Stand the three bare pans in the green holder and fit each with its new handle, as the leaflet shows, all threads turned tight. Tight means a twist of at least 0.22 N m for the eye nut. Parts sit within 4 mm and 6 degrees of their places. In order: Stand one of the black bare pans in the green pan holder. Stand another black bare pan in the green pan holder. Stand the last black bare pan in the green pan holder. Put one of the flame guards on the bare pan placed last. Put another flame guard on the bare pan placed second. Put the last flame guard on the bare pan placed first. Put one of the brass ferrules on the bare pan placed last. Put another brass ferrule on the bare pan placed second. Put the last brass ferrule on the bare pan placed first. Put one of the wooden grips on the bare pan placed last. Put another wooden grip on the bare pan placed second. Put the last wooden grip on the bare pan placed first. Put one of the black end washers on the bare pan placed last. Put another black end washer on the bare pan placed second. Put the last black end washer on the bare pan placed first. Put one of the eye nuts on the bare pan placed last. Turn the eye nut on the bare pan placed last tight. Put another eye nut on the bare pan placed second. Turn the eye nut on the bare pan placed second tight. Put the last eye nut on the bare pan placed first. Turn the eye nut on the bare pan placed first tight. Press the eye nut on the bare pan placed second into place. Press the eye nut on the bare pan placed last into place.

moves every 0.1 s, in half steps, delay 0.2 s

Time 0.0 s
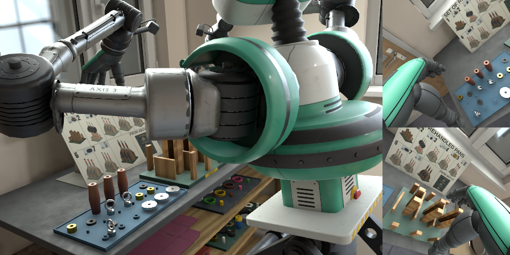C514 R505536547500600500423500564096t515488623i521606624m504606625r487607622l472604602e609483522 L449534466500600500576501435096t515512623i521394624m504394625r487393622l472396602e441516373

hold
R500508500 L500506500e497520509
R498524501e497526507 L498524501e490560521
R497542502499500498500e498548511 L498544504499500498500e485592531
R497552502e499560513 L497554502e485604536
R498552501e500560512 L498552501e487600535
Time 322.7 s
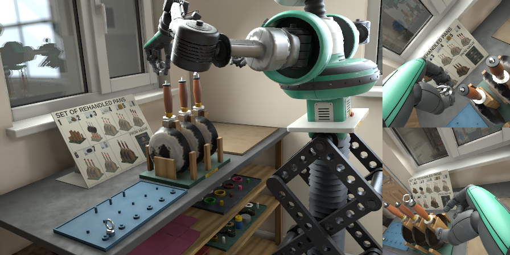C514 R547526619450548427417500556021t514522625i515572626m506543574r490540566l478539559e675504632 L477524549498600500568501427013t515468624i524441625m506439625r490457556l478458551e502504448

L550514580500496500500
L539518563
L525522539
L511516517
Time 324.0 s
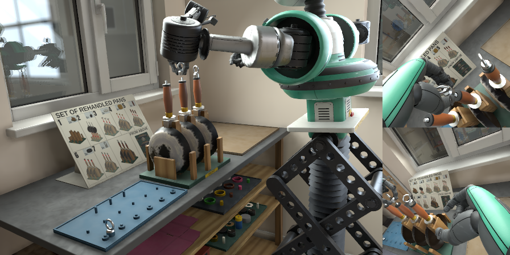C514 R547526619450548427417500556021t514522625i515572626m506543574r490540566l478539559e675504632 L490528570499600500570501429013t515468624i524441625m506439625r490457556l478458551e494500470

L501508497
L502508499502500499500
L502508499
L500508500
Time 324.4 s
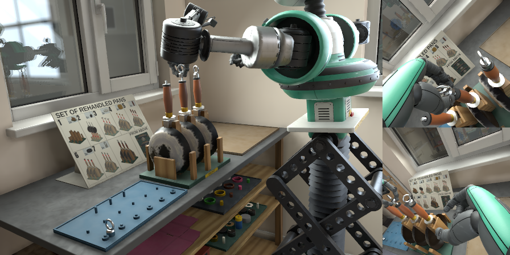C514 R547526619450548427417500556021t514522625i515572626m506543574r490540566l478539559e675504632 L490530570500600501570500429013t515468624i524441625m506439625r490457556l478458551e494501469

L500508500
L500506500
hold
hold
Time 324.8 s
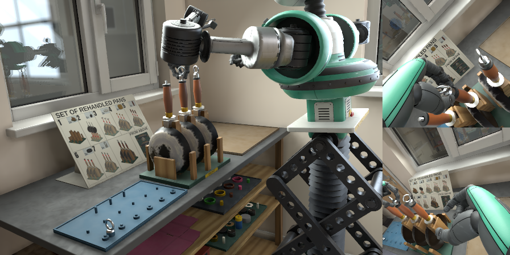C514 R547526619450548427417500556021t514522625i515572626m506543574r490540566l478539559e675504632 L490531570501600501570500429013t515468624i524441625m506439625r490457556l478458551e494502468

L500502500500544500500
L500502500500590500500t502479492i499508497
L499500498501610502500e506524472
L499500498503614501500
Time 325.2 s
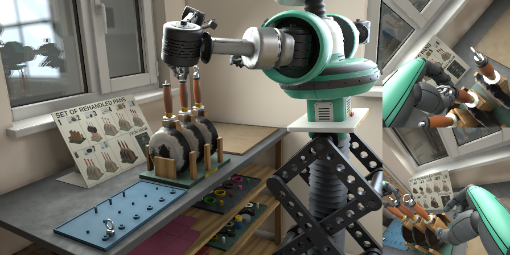C514 R547526619450547427417499556021t514522625i515572626m506543574r490540566l478539559e675504632 L491532570501600501554500416013t515468624i524441625m506439625r490457556l478458551e495503467

L498500501503614501500t501480493
L499500503503614501500
L499500503502614499500e484512570
L501500502502614499500
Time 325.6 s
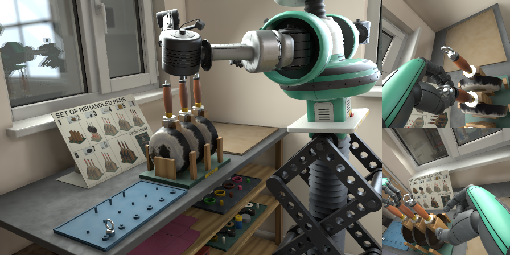C514 R547526619450548427417499556021t514522625i515572626m506543574r490540566l478539559e675505632 L490532570500600501477501403013t516468624i524441625m506439625r490457556l478458551e494508466

L501500502501614502500
L501500502501614502500t500485495i498506498m500507497
L501500502500614500500t500495499i499502500m500503499e506482608
L501500502498606501500t500501500i500499500m500499500e512456592
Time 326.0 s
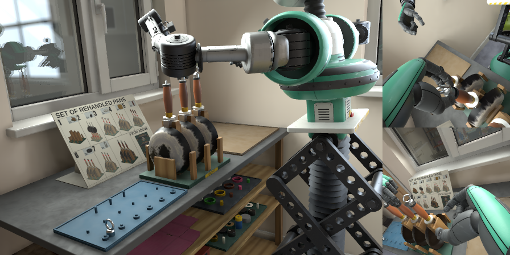C514 R547526619450548427417499556021t514522625i515572626m506543574r490540566l478539559e675505632 L490532570500600502413501451013t516468624i524441625m506439625r490457556l478458551e492510483

L503500501498568501500t500501500m500499500
L502500499498518501500t499501500i500499500m500498500e503482515
L499498498498460501500t499502500i500498500m500498500
L498500497498414501500t499504500i500494500m500495500r500501501l500501501e492498417
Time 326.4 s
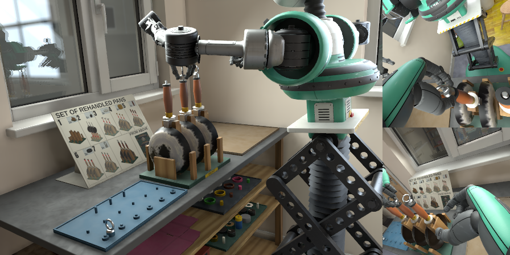C514 R547527619450547427417500556021t514522625i515572626m506543574r490540566l478539559e675505632 L491532570501600501400501508017t516470625i524439625m506438625r490457556l478458551e493505501

L499500496499392498500r500501502l501502503
L501498497501388497500r500502506l501502505
L500500500501386497500r500501504
L501498502500386500500
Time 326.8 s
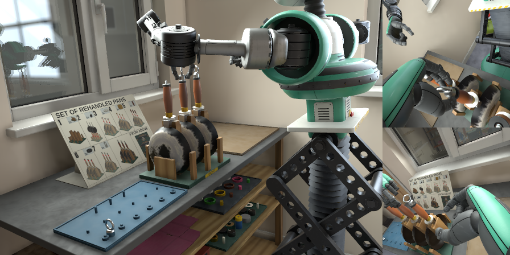C514 R547526619450548427417499556021t514522625i515572626m506543574r490540566l478539559e675504632 L490532570500600500413500450026t515474625i524433625m506433625r490458557l479460553e492504488

L500498500500388500500r500502503l500500502
L502498499502388499500r500502503e520476432
L502498499502388499500r500501503l500500502
L503498501502392499500l500500502
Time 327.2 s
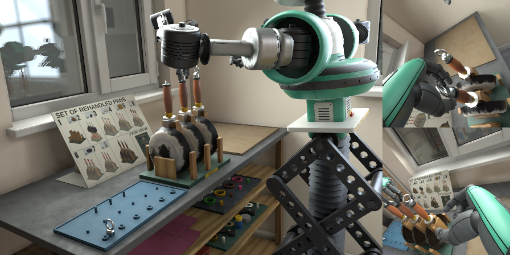C514 R547526619450547427417500556021t514522625i515572626m506543574r490540566l478539559e675504632 L490532570500600500476500403027t515474625i524433625m506432625r491460563l479461557e494504469

L501498502500392500500r500499502
L499498503500388500500
L499496503498386501500e494452557
L501498502498388501500e495446573
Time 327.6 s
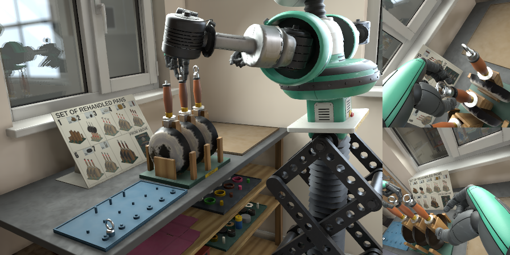C514 R547526619450548427417499556021t514522625i515572626m506543574r490540566l478539559e675505632 L491532570502600501552500415027t515474625i524433625m506432625r491460565l478461559e496498463

L500498500498388501500
L500498500497386499500e500462603
L501498502497386499500e515446607
L501498502496388501500e535422601
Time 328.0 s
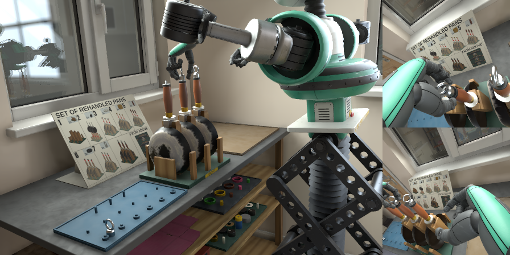C514 R547526619450548427417499556021t514522625i515572626m506543574r490540566l478539559e675505632 L491532570502600502598499479027t515474625i524433625m506432625r491460566l478461559e495489477

L500498500496388501500e552414598
L500496500497388499500t500497500i499502500m500502500e562420591
L502496499497388499500i499501500m500501500e566436591
L500494500497394499500t500491498i499504499m500504499r500500499l501500499e553464578
